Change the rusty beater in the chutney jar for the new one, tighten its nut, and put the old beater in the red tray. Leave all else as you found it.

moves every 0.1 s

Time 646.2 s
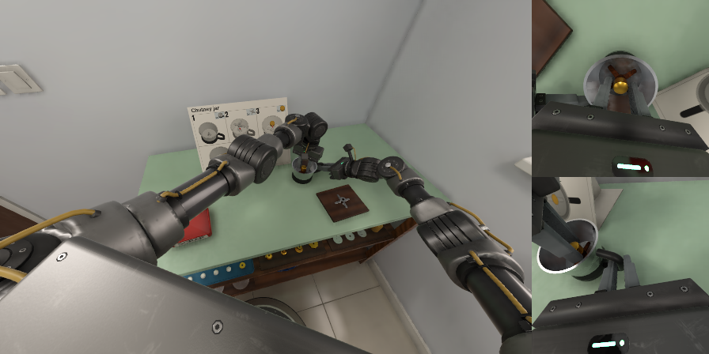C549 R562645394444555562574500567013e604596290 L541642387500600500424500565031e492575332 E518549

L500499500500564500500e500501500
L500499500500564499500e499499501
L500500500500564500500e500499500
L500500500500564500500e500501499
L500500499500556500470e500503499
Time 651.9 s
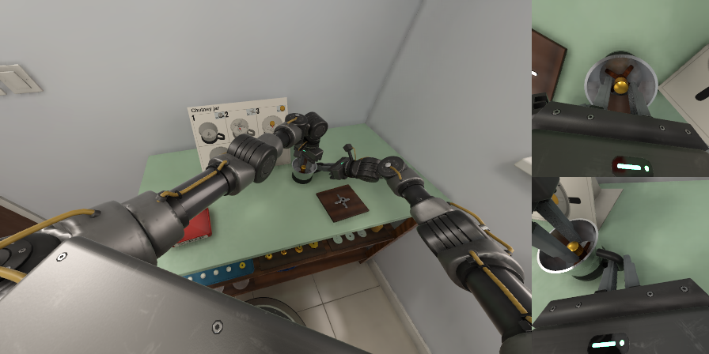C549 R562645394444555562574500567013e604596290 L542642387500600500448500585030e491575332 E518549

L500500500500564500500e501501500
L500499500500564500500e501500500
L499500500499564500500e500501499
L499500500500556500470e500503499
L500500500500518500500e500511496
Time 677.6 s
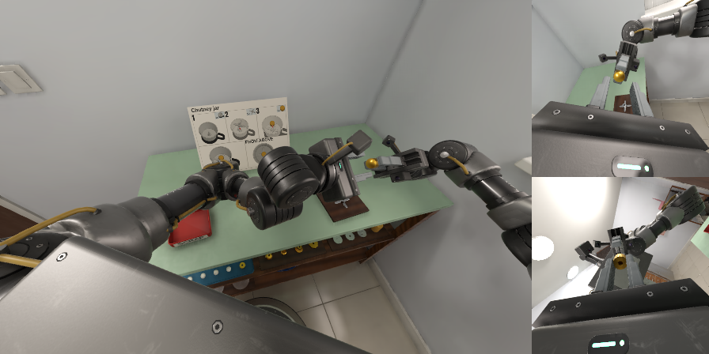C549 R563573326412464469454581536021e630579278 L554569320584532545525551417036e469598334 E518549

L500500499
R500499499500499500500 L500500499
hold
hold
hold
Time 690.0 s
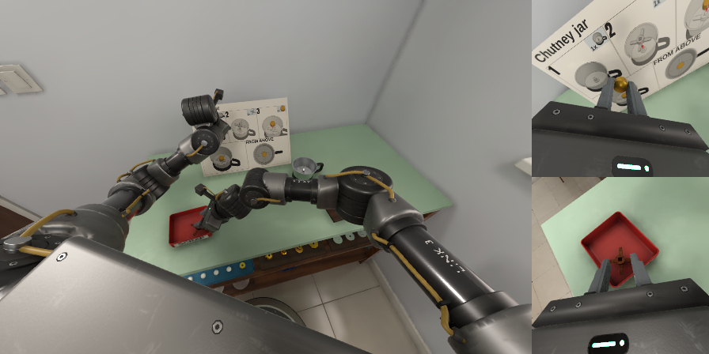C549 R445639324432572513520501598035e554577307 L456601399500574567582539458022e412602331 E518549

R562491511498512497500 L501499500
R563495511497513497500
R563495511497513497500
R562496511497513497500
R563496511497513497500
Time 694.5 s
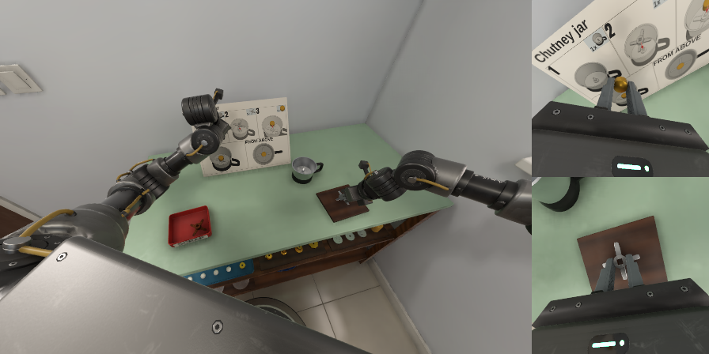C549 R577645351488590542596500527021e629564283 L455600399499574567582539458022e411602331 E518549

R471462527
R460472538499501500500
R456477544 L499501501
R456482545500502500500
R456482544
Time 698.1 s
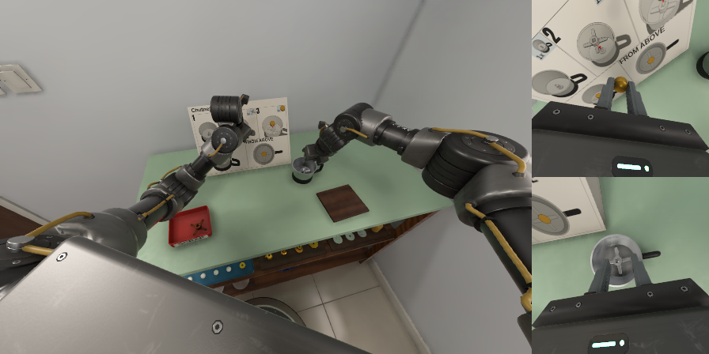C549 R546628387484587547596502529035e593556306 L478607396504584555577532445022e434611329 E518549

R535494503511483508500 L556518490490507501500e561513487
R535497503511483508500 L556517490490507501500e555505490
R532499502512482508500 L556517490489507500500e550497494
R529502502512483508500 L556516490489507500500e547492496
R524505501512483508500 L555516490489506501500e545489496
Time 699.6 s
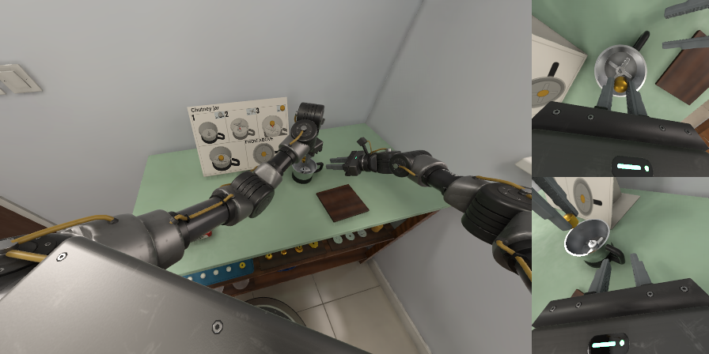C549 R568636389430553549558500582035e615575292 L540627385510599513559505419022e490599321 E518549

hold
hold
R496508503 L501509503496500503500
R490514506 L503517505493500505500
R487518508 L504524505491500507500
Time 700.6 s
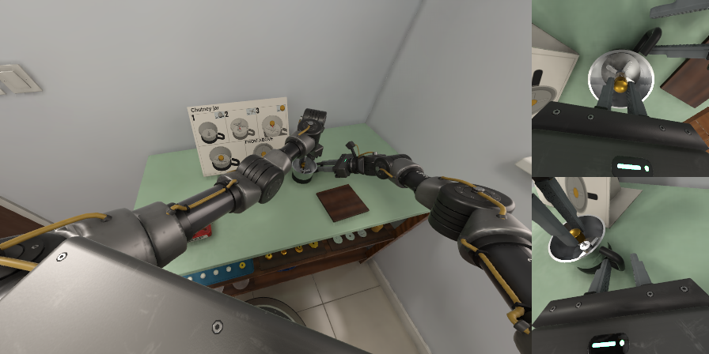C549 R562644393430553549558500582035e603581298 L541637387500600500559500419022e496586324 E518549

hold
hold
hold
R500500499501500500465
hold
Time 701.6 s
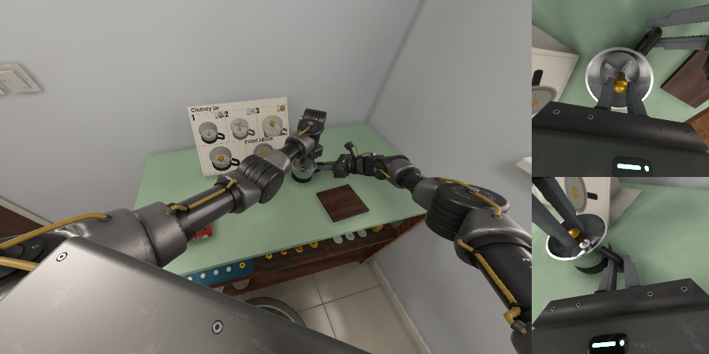C549 R561645394430552549558499582014e602581298 L541637387500600500559500419022e496586324 E518549

hold
L502503502
L503507503
L503509503
L501510501500504500500
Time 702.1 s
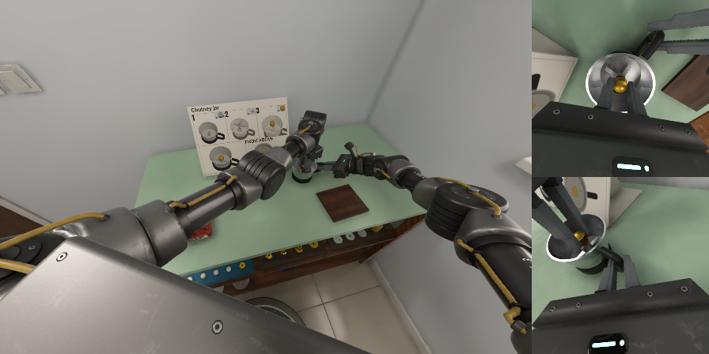C549 R561645394431552549557499582014e602581298 L542640388500600500559500419022e497583325 E518549

R499499500499501501500 L501506501500523500500
L501503500500544500500
L501502500500558499500
L501502500500562499500
L501502500500562499500
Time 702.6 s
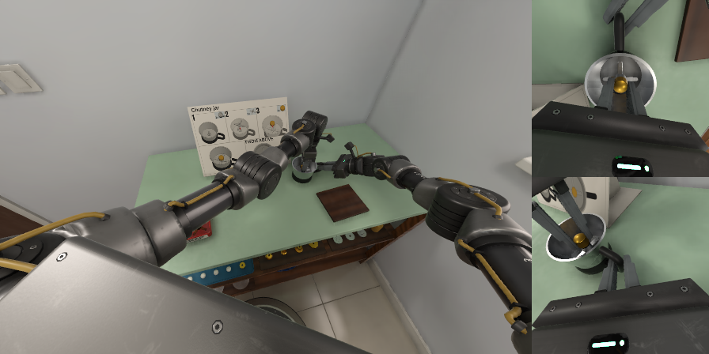C549 R561645394431552550558500581013e602581298 L542641388500600500487500401022e494584326 E518549

L501502500500563500500e492491508
L501502500501562500500
L501502500500562500500
L501502500500562499500e497475512
L500502500500563500500e499475510
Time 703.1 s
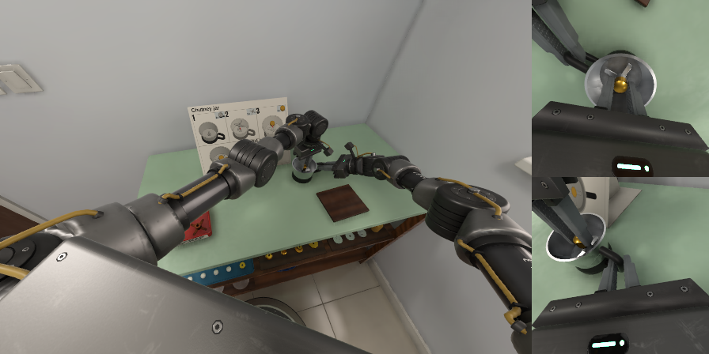C549 R561645394431552550558499581013e602581298 L542641388500600500409500458022e492578331 E518549

L500502500500563500500e500485505
L500502500500563500500e501497501
L500502500500562500500e500501500
L500502500500563500500e501500500
L500502500500563500500e501499500
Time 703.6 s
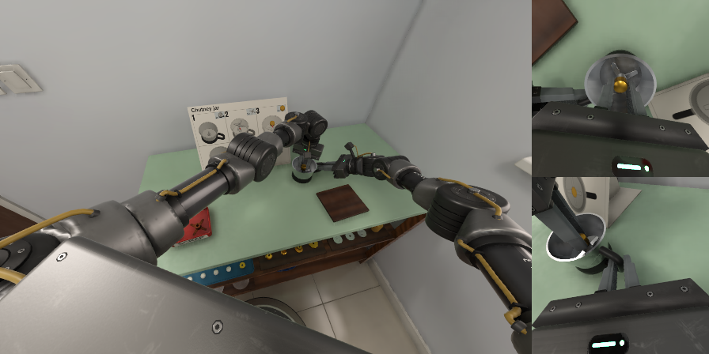C549 R561645394431552550558499581013e602581298 L542641388501600500411501547022e491574332 E518549

L500502500500563500500e501501499
L500502500501563500500e501503499
L500502500501563500500e501503499
L500502500501562500500e501500500
L500502500501562500500e501501500
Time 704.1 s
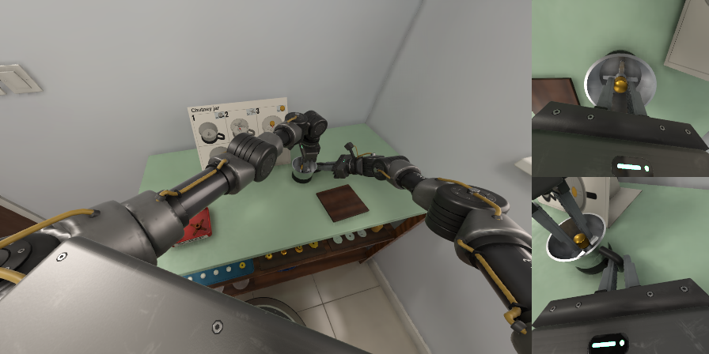C549 R561645394431552550558499581013e602582298 L542641388501600499493501600022e491574332 E518549

L500501501501562500500e500503499
L500501501501562500500e501502499
L500501501501562500500e501502499
L500502501501562500500e500502499
L500502500501562500500e500502500
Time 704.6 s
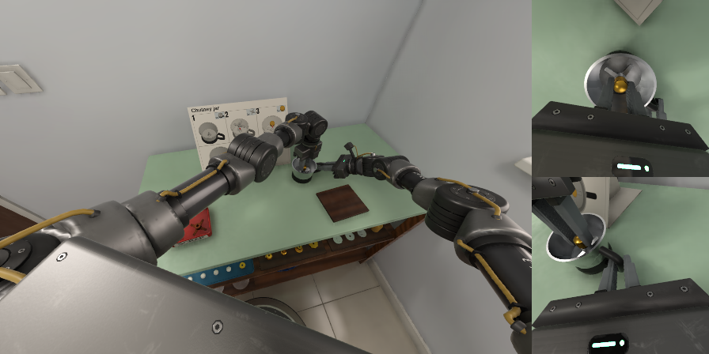C549 R561645394431552550558499581013e602581298 L542641388500600500581500559022e492575332 E518549

L500502500501563500500e500502500
L500501501500562500500e500499500
L500501501500562500500e500501499
L500502500500562500500e500499500
L501502500500558500500e500500499
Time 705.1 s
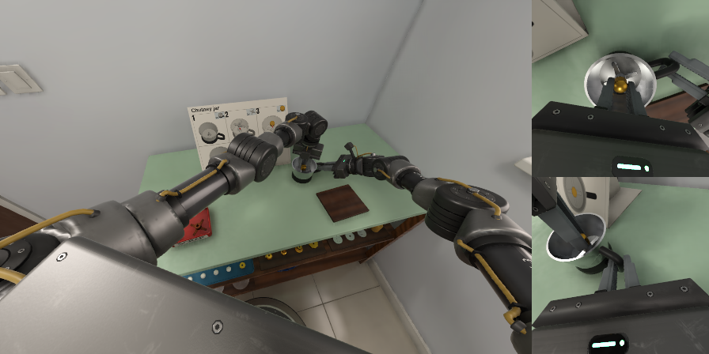C549 R561645394431552550558499581013e602581298 L542641388500600500589500454022e492574332 E518549

L500502500500540500500
hold
hold
hold
L501502500500477500510
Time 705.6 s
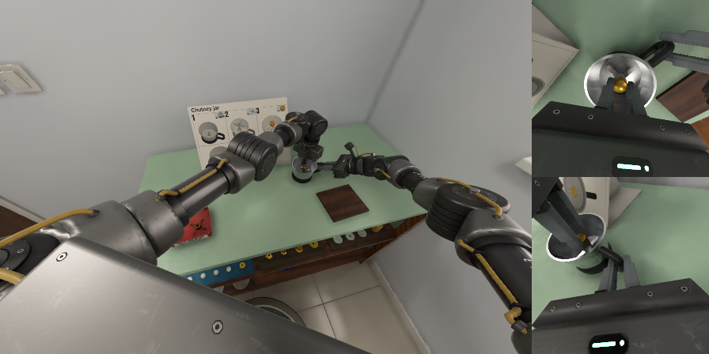C549 R561645394431552550558499581013e602581298 L542641388500600500575500433022e492574332 E518549

L501502500500453500508
L500501500500437500500e501525491
L499500500501435500500
R499500500500500500500 L499500500500436500500
L500500499500436500500
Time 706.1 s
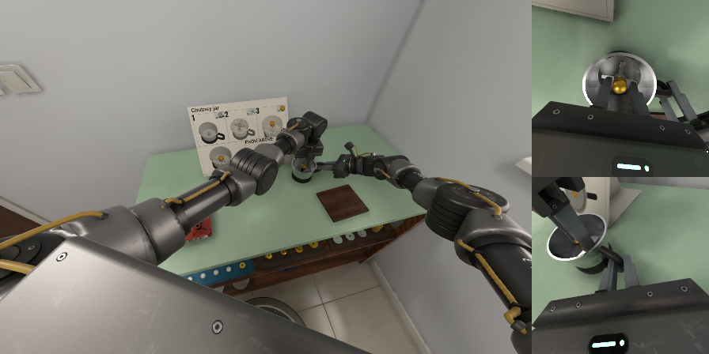C549 R561645394431552550558500581013e602581298 L542642388501600500599499516030e492583328 E518549

L500499500500436501500
L500500500500436501500
L500500500500437501500
L500500500500437500500e511492495
L500499500500437500500
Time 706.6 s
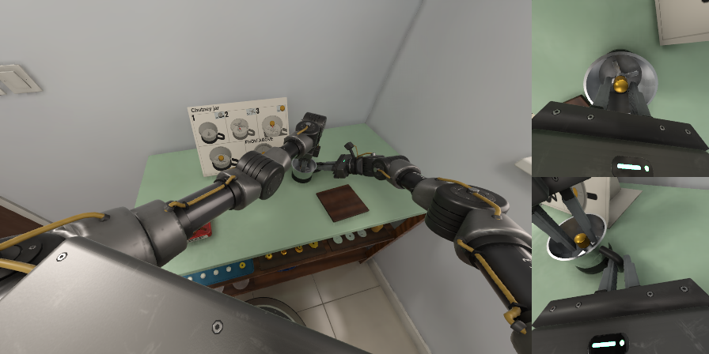C549 R561645394431552550558499582013e602581298 L542642388501600500526500597030e496583325 E518549

L499499500500437500500
L499500500500436501500e508484499
L499500500500436501500e505488500
L499500500500437501500e502494500
L500500499500436500500e502497500
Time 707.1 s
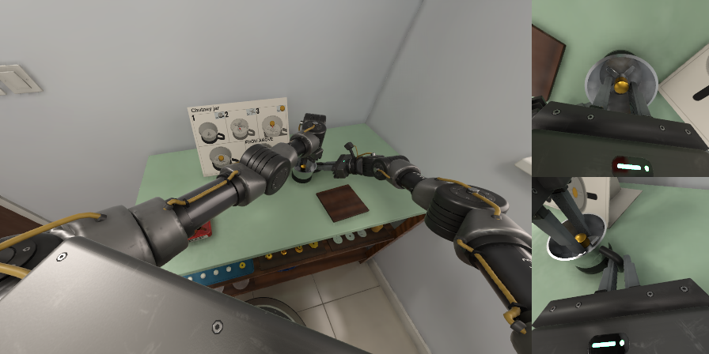C549 R561645394431552550558499582013e602581298 L542642388500600500429500571030e499578325 E518549

L500500500500436500500e500500500
L500499500500436500500e499502501
L499500500500436500500e499502500
L499500500500436500500e500500500
L500500500500436499500e501498500
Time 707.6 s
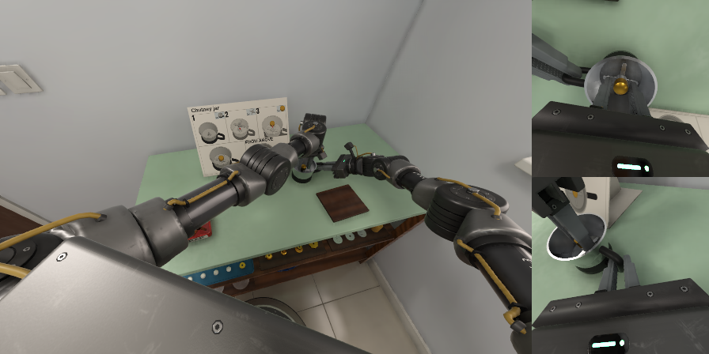C549 R561645394431552550558499582013e602581298 L542642388500600500403500474030e499578325 E518549

L500500500500444499470e501499500
L500500500500483500500e497506500
L500500500500526500500
L500500501500556500500
L500500500500564500500
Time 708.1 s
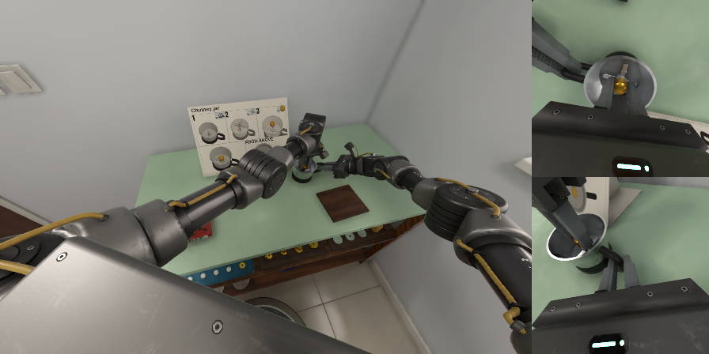C549 R561645394431552550558500581013e602582298 L542642388500600500401500484023e497582325 E518549

L500500500501566500500
R498499500 L501500500500565500500
L501500500500565500500
L501500500500565500500
L501500499501565500500
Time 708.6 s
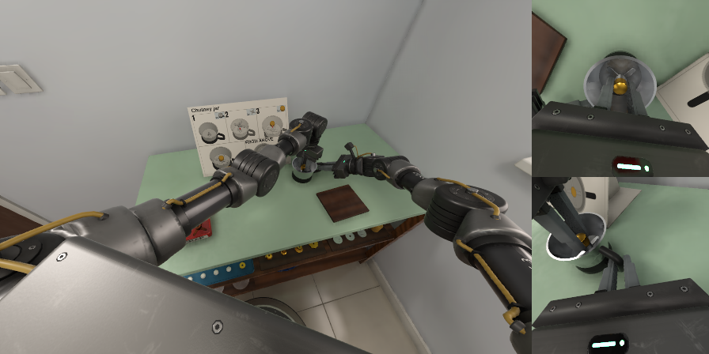C549 R561645394431552550558499581013e602582298 L542642388500600500429500570023e493583327 E518549

L501499499501565500500
L501499499500566500500
L501499499500565500500
L501499499500565500500e500483506
L501499499500564499500e500495502
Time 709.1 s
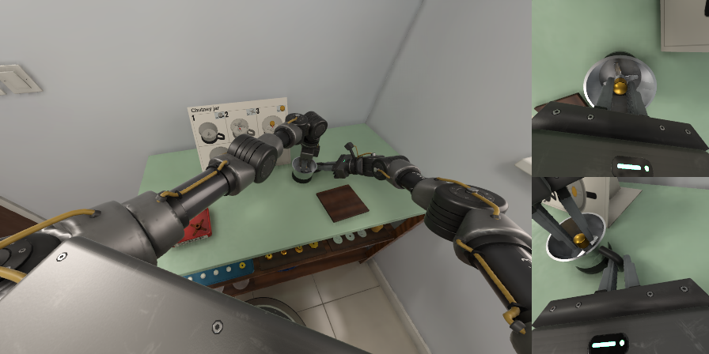C549 R561645394431552550558499582013e602581298 L541642388500600500526500597023e492575332 E518549

L501499500500565499500e500497501
L501499499500565499500e501497501
L501499499501565500500e501500500
L501499500501565500500e500503499
L501499500500565499500e500503499
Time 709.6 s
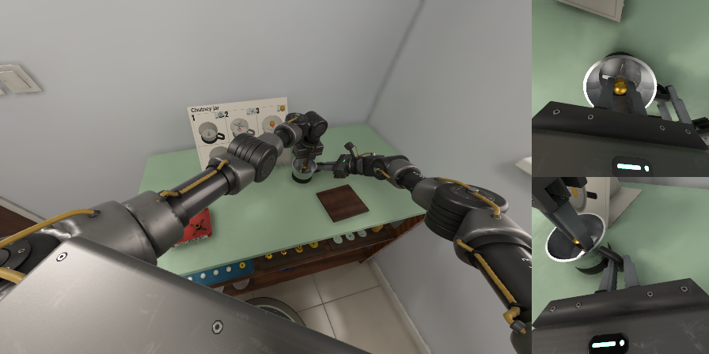C549 R561645394431552549558499582013e602581298 L541642388500600500599500516023e492575332 E518549

L501499500500565499500e500500500
L501499500500565499500e500499500
L501499500500560500500e501498499
L501499499500541500500
hold
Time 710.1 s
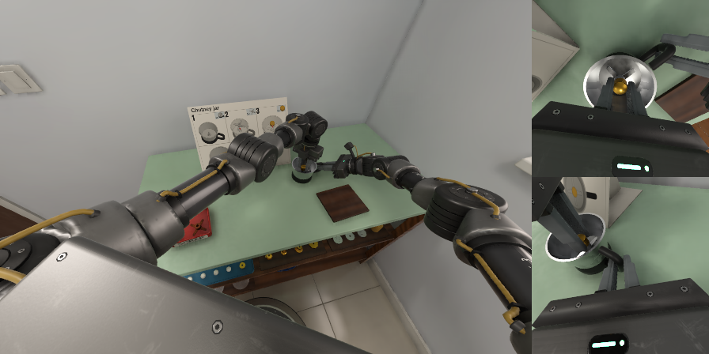C549 R561645394431552549558499582013e601581298 L542642388500600499575500434023e492574332 E518549

hold
L500499500
hold
hold
L500499499501500500500
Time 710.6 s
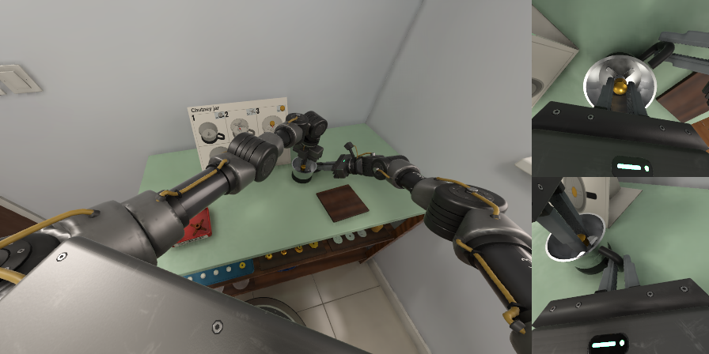C549 R561645394431552550558499582013e601581298 L542642388500600499574499433023e492574332 E518549

hold
hold
hold
L500499500500477500510
L501499500500453500507
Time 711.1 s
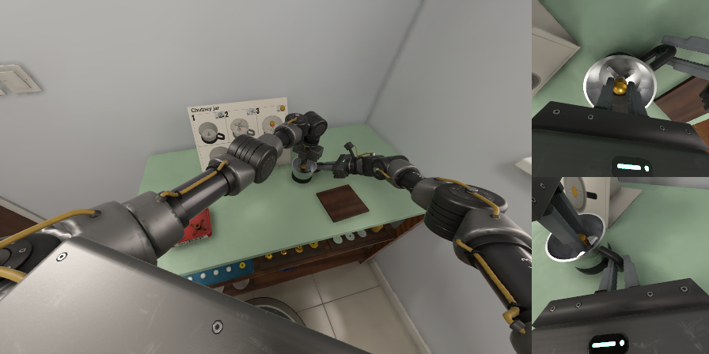C549 R561645394431552549558499582013e601581298 L541642388500600500584499445023e491575332 E518549

L501499500500437500500
L501499499500435500500
L499500499500436501500
L499501499500436501500
L499500500500436500500
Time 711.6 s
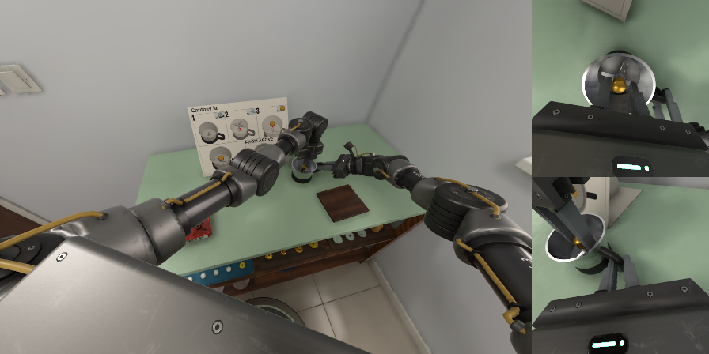C549 R561645394431552550558499582013e601581298 L542642388500600500589500546030e493583328 E518549

L499500500500436500500
L500500500500436500500
L500500499500437501500e512490495
L500500499500437501500
L500499500500437501500
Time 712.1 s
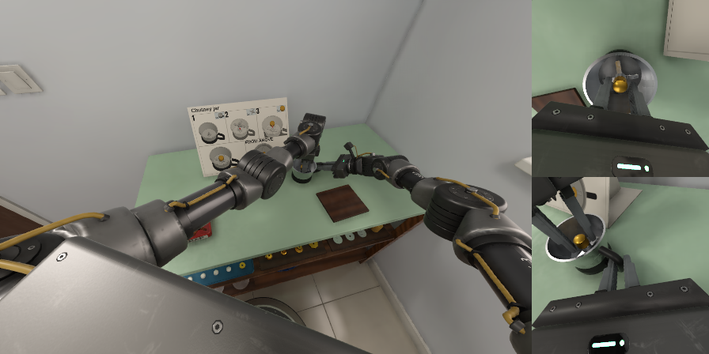C549 R561645394431552550558499582013e601581298 L542642388500600500505500600030e497582325 E518549

L500499500500437501500e508483500
L499499500500436500500e505490500
L499500500500436500500e502497500
L500499500500436500500e500500501
L500500500500437501500e499501500
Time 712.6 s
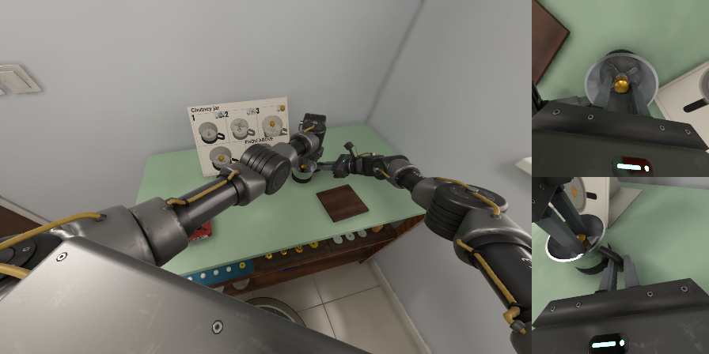C549 R561645394431552550558499582013e602581298 L542642388500600500416500554030e499577325 E518549

L500500500500436500500e500500500
L499500499500436500500e501500500
L500499499500436500500e501499500
L500499500500437500500e500500500
L500499500500444500470e498503500
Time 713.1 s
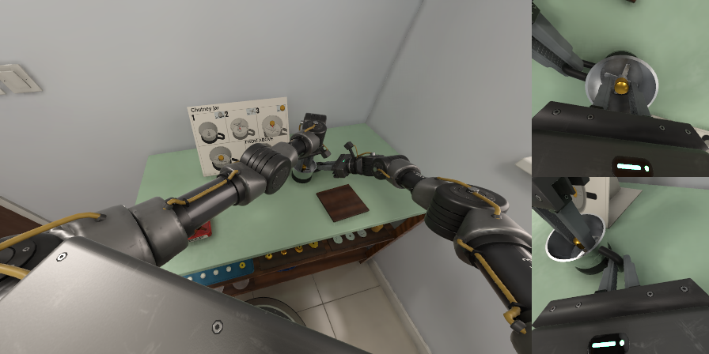C549 R561645394431552550558499582013e602581298 L542641388500600500407500464030e499577325 E518549

L500500500500482499500
L499500500500526500500
L500500500500556500500
L500500500500564500500
L500500500500565499500
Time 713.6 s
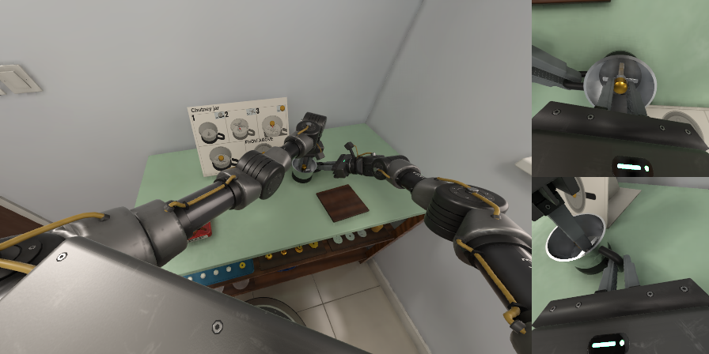C549 R561645394431552550558500581013e602581298 L542642388500600500400500505022e496583325 E518549

L500500500500565499500
L500500500500565500500
L501500500501565500500
L501500500501565500500
L501500500501565500500
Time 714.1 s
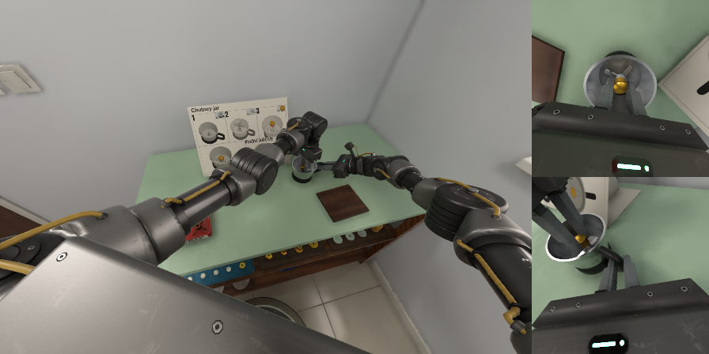C549 R561645394431552550558499581013e602582298 L542642388500600500445500584022e492583328 E518549

L501500500500565500500
L501500499500565500500
L501500499500564500500e500487504
L501500499500565500500e500498500
L501500499500565500500e500502499
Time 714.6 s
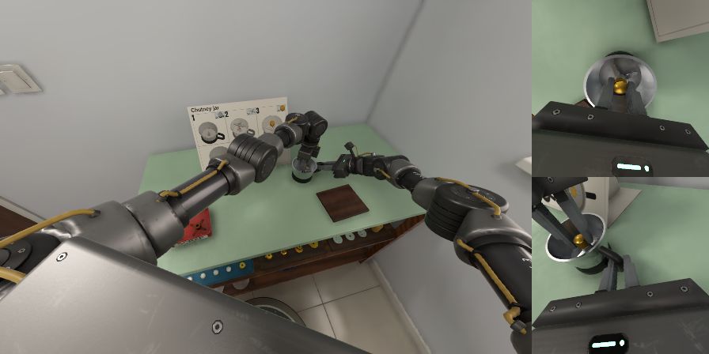C549 R561645394431552550558499581013e602581297 L541642388500600500554500584022e492575332 E518549

L501500499500565499500e500500500
L501500499500565499500e500499500
L501500499500564500500e500500499
L501500499500565500500e500500499
L500500499500565500500e500500500
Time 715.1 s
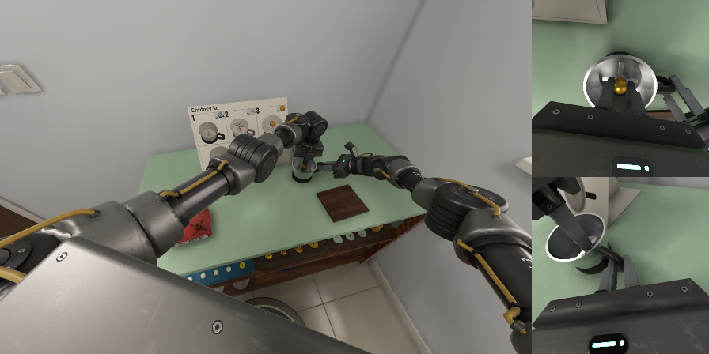C549 R561645394431552550558499581013e602581298 L542642388500600500600500494022e492575332 E518549

L500500499500565500500e500496501
L500500499500560500500e500498500
L500500499500541500500
hold
L500500499500504500500
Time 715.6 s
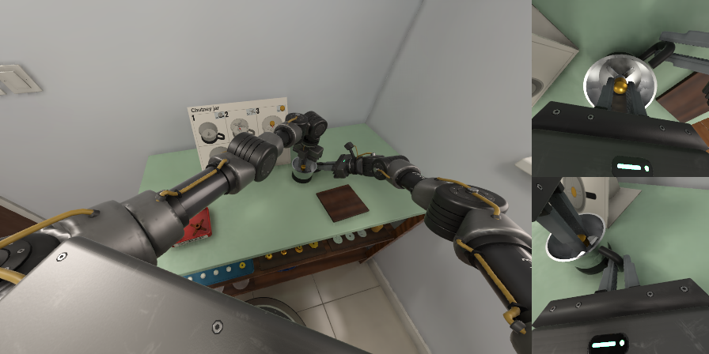C549 R561645394431552550558499581013e602581298 L542642388500600500574499433022e492574332 E518549

hold
hold
L500500499500477500510
L500500499500453500508e500519494
L500500499500437500500
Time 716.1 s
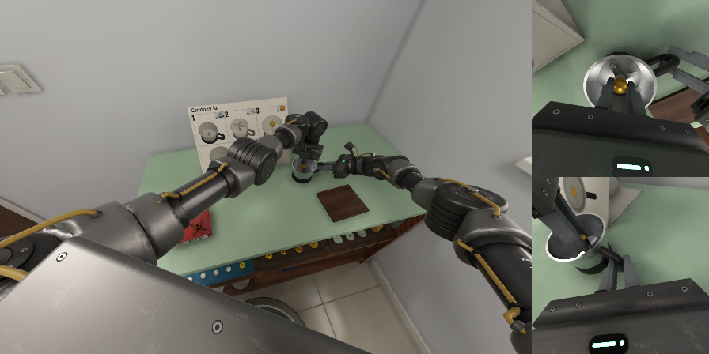C549 R561645394431552550558499581013e602581298 L542642388500600500589500454022e491577331 E518549

L500500499500435500500
L501500499500435500500
L501500499500435500500
L500500499500435500500
L499499500500435500500
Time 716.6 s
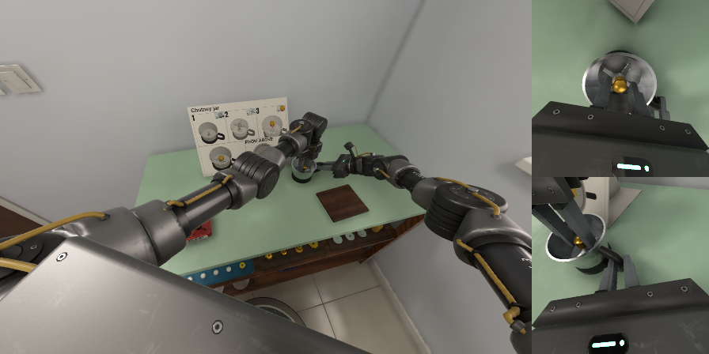C549 R561645394431552550558499581013e601581298 L542642388501600500578499563030e493585327 E518549

L499500500500436500500
L500500500500436500500e514487496
L500500500500437501500
L500499500500437501500
L500499499500437501500e507486500
